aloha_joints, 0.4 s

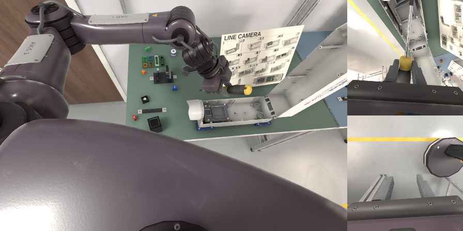R joints 47 133 -97 121 -42 5 48, 104 -533 1051, 0 -1 -100, -50 86 0, 50. L joints 78 36 -85 109 -52 -7 63, 461 -47 1143, 16 -61 -78, 98 0 21, 27. Torso joints 913. Base. Head 20 66. Camera 105 32 1600, 38 13 -91, 34 -94 1
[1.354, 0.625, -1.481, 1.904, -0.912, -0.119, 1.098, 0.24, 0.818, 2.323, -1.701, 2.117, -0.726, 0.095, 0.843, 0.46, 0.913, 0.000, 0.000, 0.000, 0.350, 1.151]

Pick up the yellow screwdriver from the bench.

[1.354, 0.630, -1.480, 1.905, -0.911, -0.116, 1.096, 0.16, 0.818, 2.325, -1.697, 2.124, -0.728, 0.091, 0.848, 0.46, 0.913, -0.004, 0.007, 0.014, 0.348, 1.151]
